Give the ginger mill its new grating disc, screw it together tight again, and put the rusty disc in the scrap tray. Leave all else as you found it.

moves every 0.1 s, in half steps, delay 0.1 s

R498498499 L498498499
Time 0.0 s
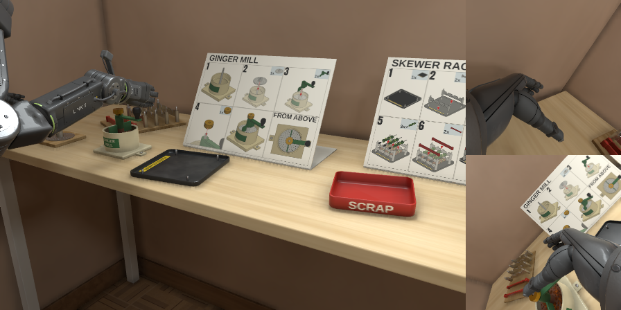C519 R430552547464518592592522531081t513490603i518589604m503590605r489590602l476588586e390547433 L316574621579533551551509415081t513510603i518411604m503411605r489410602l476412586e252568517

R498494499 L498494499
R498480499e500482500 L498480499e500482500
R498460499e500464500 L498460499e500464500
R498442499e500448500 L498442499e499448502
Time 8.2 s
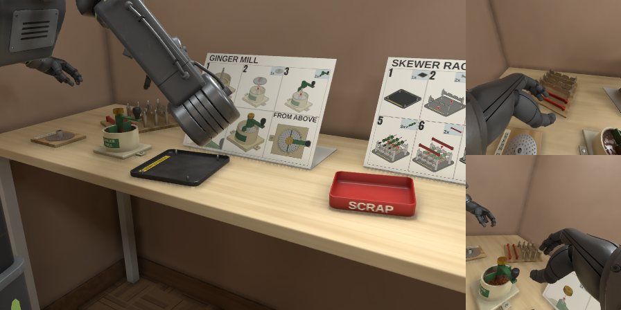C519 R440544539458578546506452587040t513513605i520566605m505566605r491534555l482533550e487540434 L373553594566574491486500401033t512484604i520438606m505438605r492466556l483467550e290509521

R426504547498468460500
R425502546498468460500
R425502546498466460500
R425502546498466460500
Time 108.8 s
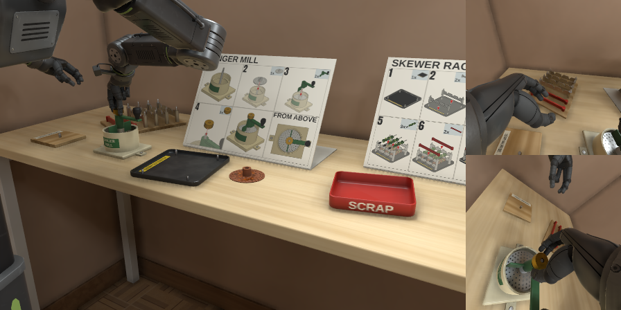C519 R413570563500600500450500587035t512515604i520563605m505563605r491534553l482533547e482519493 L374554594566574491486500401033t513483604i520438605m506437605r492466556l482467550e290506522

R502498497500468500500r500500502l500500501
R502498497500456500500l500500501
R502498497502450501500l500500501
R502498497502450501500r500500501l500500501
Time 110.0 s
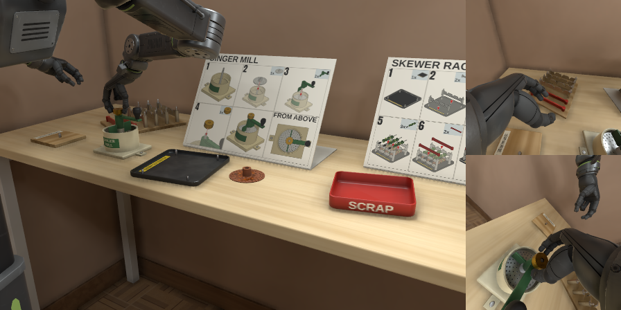C519 R413569562500600500411500546035t512515604i520563605m505563605r491534555l482533550e482513497 L374554594566574491486500401033t513483604i520438605m506437605r492466556l482467550e289506522

hold
R501500498499500502500t500502500i500498500m500497500
Rt500508500i500492500m500492500
Rt500512500i500489500m500488500
Ri500489500m500490500
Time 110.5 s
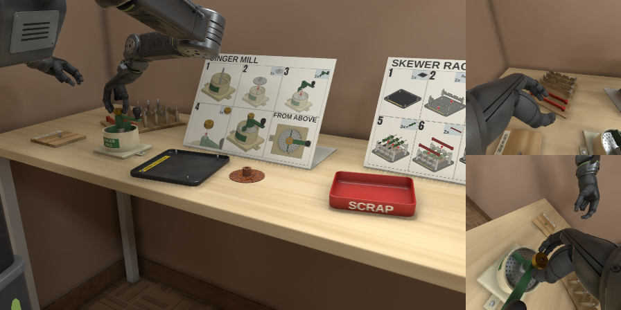C519 R413570562500600500411500546027t512519604i520559605m505559605r491534555l482533550e481514497 L374554594566574491486500401033t513483604i520438605m506437605r492466556l482467550e290506522

R501500496t501500500i500501500m500499500
Rt501512496i499496498m500495496r500500499l500500499
Rt503525491i498491496m499489494r500500497l500500498
R502500497500502500500t504532487i498485495m499485493
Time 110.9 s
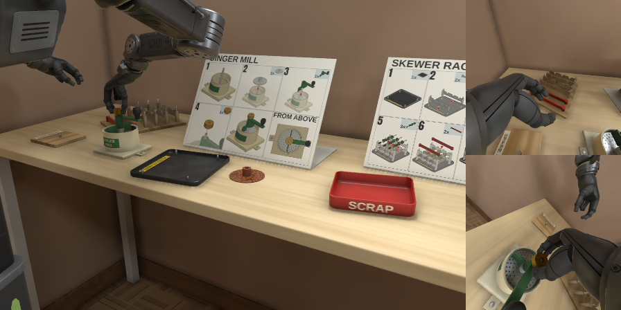C519 R413570562500600499411500546024t512520604i520556605m505557605r491534555l482533549e481514497 L373554594566574491486500401033t513483604i520438605m506437605r492466556l482467550e289506522

R500498497500512500500t504530488l501500498
R500498497500526500500t504530488i498485495m500484493r500500498l501501498
R500498497500536500500r500500498
R501498498502542501500r500500498l500500498
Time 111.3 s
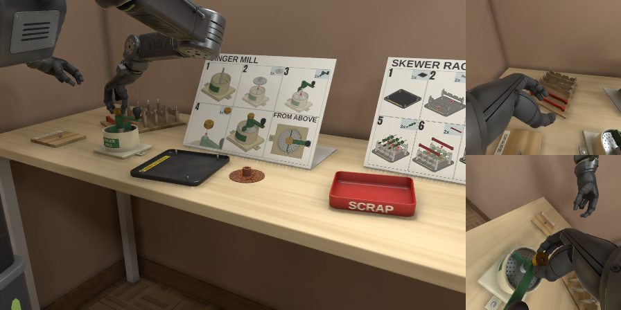C519 R413570562500600499415500553021t511522604i521555605m505556605r491534552l483533547e482514496 L374554594566574491486500401033t513483604i520438605m506437605r492466556l482467550e290506522

R500498500502542501500e505502494
R500498500502544501500t508531487m498483493r500500498l500500498
R500498500500544500500
R502498501500544500500t512531487r500501498
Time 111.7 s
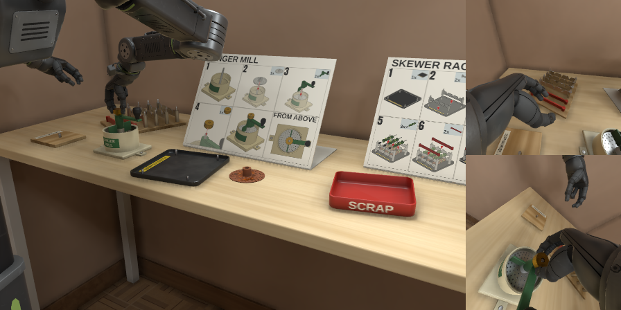C519 R413570562499600500429500570021t506522604i521554605m505557605r492534550l482533545e483515495 L373553594566574491486500401033t513483604i520438605m506437605r492466556l482467550e290506522

R502498501500544500500
R502498501500542500500t515531487r500501498l500501499
R500498497501532498500
R500498497t516531487i496486495m501485493r500501499
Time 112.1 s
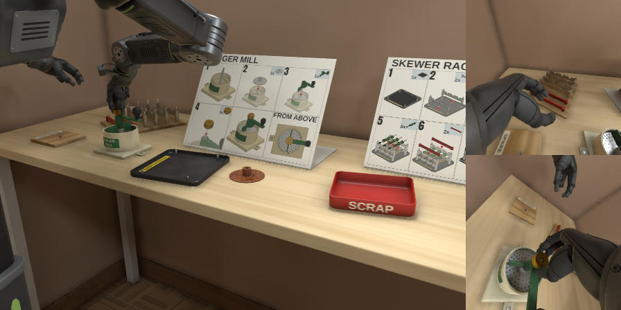C519 R413570563499600499447500585020t505522603i521554605m504555605r492535548l482534543e482517494 L374554594566574491486500401033t513483604i520438605m506437605r492466556l482467550e290506522

hold
hold
Rt515532486m499484493r500501499
hold
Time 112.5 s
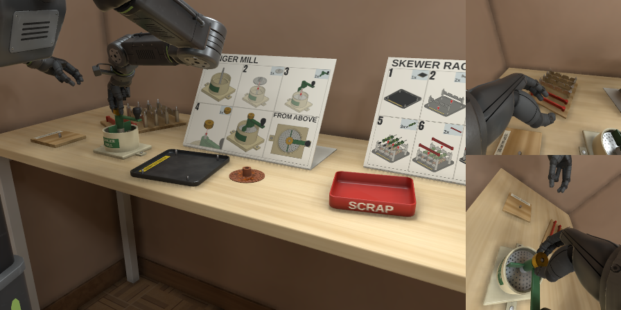C519 R413570563500600500451500587021t508521604i521554605m506556605r492536548l482535543e482518494 L374554594566574491486500401033t513483604i520438605m506437605r492466556l482467550e290506522

Rt515536482i496483493m498482491l500501500
Rt513539479i496481492m499481490
R501498498502504501500t513540478m500480490
R501498498502514501500
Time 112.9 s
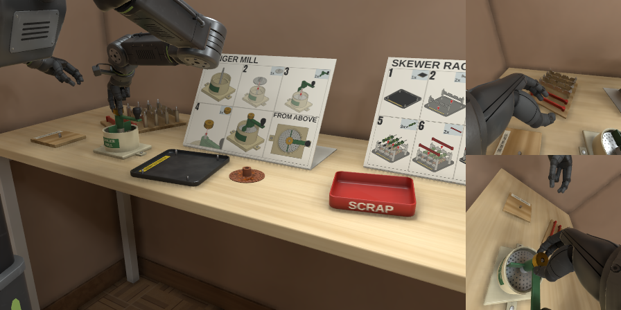C519 R413570562500600500451500587021t510522604i520554605m504556605r492536547l482535543e482518494 L374553594566574491486500401033t513483604i520438605m506437605r492466556l482467550e290506522

R501498498500524500500
R498498496500532500500
R495498496500538500500
R495500496500540500500
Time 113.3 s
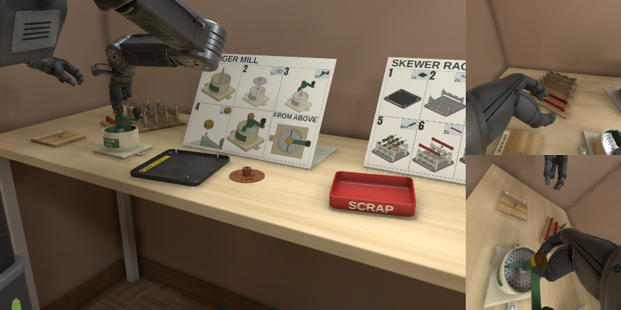C519 R414570563500600500459500591021t511521604i519555605m509555605r492536547l482535543e481519493 L374554595566574491486500401033t513483604i520438605m506437605r492466556l482467550e290506522

R497498498500538500500
R497498498500528500500t516540477m495479489
hold
hold
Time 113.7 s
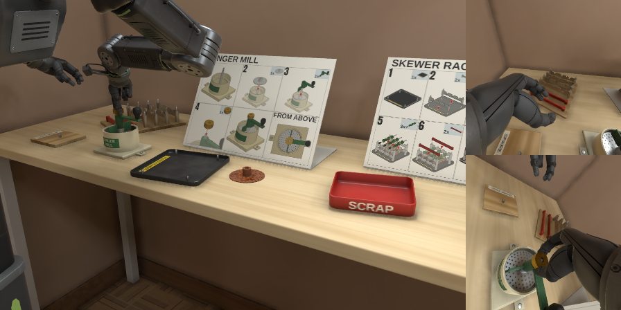C519 R413570563500600500478500598021t507522604i519554605m507556605r492536547l482535543e478523493 L374554594566574491486500401033t513483604i520438605m506437605r492466556l482467550e290506522

Rt519540477m499480490
Rm501484492
hold
R500498497500500500500
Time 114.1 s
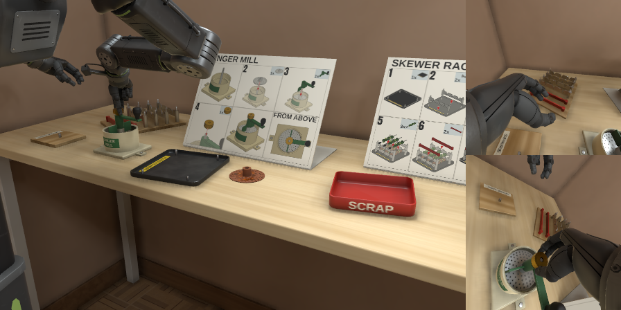C519 R414570563500600500480500598020t508522604i519555605m505554604r492536547l482535543e478523493 L374553594566574491486500401033t513483604i520438605m506437605r492466556l482467550e290506522

hold
Ri498479492m498483492
R495498496
Rt515536483i498481493m499485493
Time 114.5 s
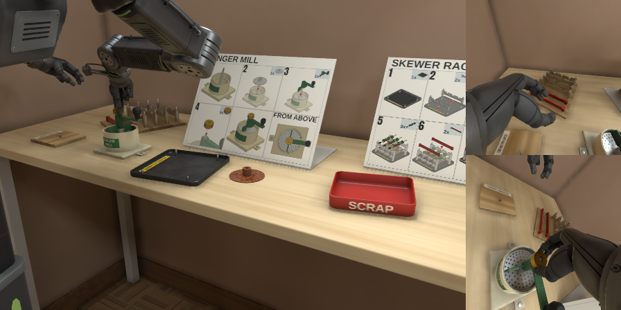C519 R414570563500600500479500598020t509522604i520556605m504553604r492536547l482535543e478523493 L374553594566574491486500401033t513483604i520438605m506437605r492466556l482467550e290506522

R494498498t507515496i498492498m501494498
R492498497500504500500t500499500i499500500m502501500
Rt500499500i499501500m501502500
Rt501499500i499502500m501502500
